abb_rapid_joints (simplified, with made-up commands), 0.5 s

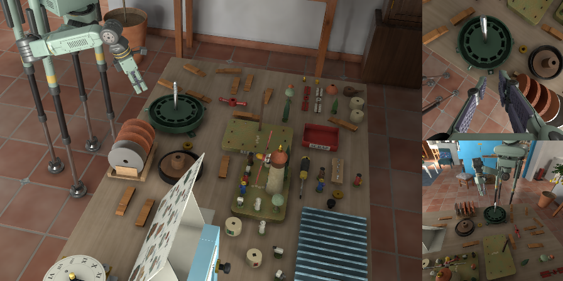R joints 71 103 -68 99 -66 91 -30, 717 -93 218, 19 26 -95, 90 -43 6, 25. Torso joints 612. Base. Camera 1916 -996 1251, -50 55 -66, 73 69 2
MoveAbsJ [70.7,103.3,-68.3,99.3,-66.4,91.1,-29.8], v10, fine, tool0;
g_MoveTo 24.6;
Set_torso [612.5];
Set_base [0.0,0.0,0.0];

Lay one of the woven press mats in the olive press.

MoveAbsJ [70.5,102.5,-75.6,88.4,-73.2,86.9,-13.5], v300, fine, tool0;
